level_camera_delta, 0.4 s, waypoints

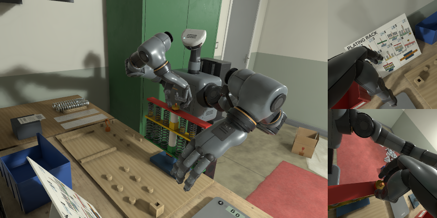R 65 288 771, 0 100 1, 100 0 3, 30, tips 17 23 123, 26 70 125, 6 70 124, -13 40 66. L 99 313 425, -16 97 21, 80 0 60, 96, tips 17 13 122, 29 -106 123, 6 -107 125, -18 -107 121. Camera 1486, 2 38 93, 100 -6 0

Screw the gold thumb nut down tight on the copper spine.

R500501501500500500501t500500500i500499500m500500500r500500500 L500500500
